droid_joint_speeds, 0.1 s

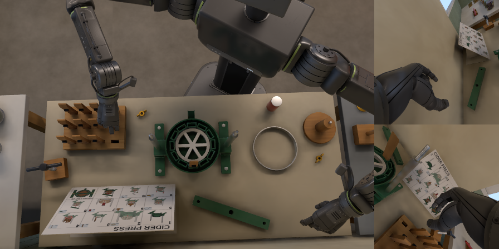R joints 107 74 -112 127 65 -51 23, 473 -249 1019, 12 -17 -98, 81 58 0, 27, tips 13 19 104, 20 59 105, 5 59 105, -9 33 55, -18 33 50. L joints 124 98 -102 116 96 -68 0, 432 399 1141, 10 -4 -99, -93 34 -11, 32, tips 13 -9 104, 13 -70 106, 5 -36 62, -9 -34 56, -18 -32 50. Torso joints 748. Base. Camera 550 77 2048, -18 -11 -98, -50 87 0

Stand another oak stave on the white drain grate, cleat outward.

[-0.45, 0.18, -0.19, -0.33, -0.29, 0.61, -0.26, 0.66, 0.000, 0.000, 0.000, 0.000, 0.000, 0.000, 0.000, 0.000, 0.000, 0.000, 0.000, 0.000, 0.000, 0.000, 0.000, 0.00, 0.00, 0.00, 0.00, 0.00, 0.00, 0.00, 0.60, 0.000, 0.000, 0.000, 0.000, 0.000, 0.000, 0.000, 0.000, 0.000, 0.000, 0.000, 0.000, 0.000, 0.000, 0.000, 0.000, 0.000, 0.000, 0.00]
